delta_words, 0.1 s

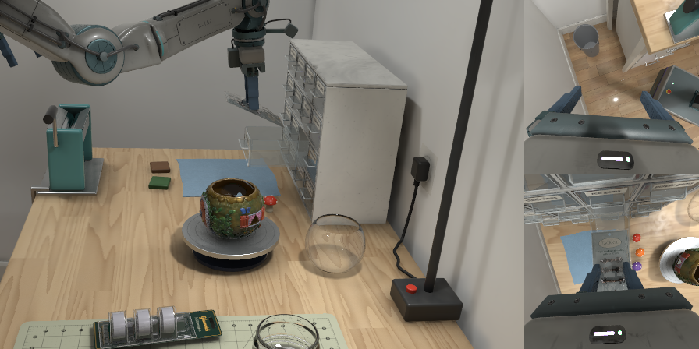R 6 398 1321, 11 99 2, 14 0 -99, 42. L -600 437 1709, 42 90 -10, -26 1 -96, 110. Camera 614, 3 39 92, 100 -7 0

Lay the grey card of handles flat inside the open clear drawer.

R right 9 down 3 tipleft 1 close 4 L right 0 tipaway 0
